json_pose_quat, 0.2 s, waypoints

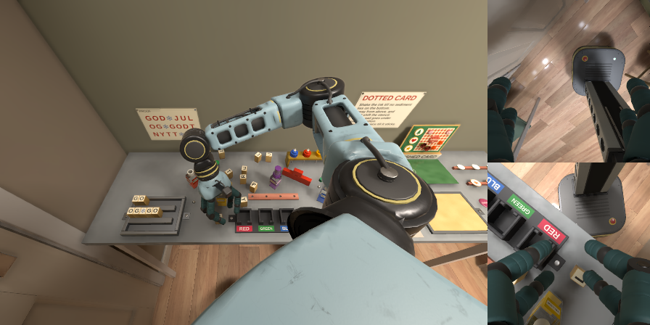R 310 -188 88, -44 5 -90, 9 100 1, 32, tips 19 -24 131, 19 24 131, -19 23 131, -19 -24 131. L 282 259 297, 0 0 -100, 0 -100 0, 112, tips 19 66 131, 19 -66 131, -19 -66 131, -19 66 131. Base. Head -46 50. Camera 107 -55 596, 45 -46 -77, -71 -70 0
{"right": {"position": [0.310, -0.188, 0.088], "rotation": [0.228, -0.045, -0.973, -0.014], "gripper": 0.032, "thumb": [0.019, -0.024, 0.131], "index": [0.019, 0.024, 0.131], "middle": [-0.019, 0.023, 0.131], "ring": [-0.019, -0.024, 0.131]}, "left": {"position": [0.282, 0.259, 0.297], "rotation": [0.002, 1.000, 0.000, -0.001], "gripper": 0.112, "thumb": [0.019, 0.066, 0.131], "index": [0.019, -0.066, 0.131], "middle": [-0.019, -0.066, 0.131], "ring": [-0.019, 0.066, 0.131]}, "base": [0.000, 0.000, 0.000], "head": [-0.794, 0.873]}

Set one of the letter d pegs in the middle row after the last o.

{"right": {"position": [0.239, -0.244, 0.088], "rotation": [0.244, -0.219, -0.943, -0.059], "gripper": 0.031, "middle": [-0.019, 0.024, 0.131], "ring": [-0.019, -0.023, 0.131]}, "left": {"rotation": [0.000, 1.000, 0.000, 0.000]}, "base": [0.001, 0.000, 0.001]}
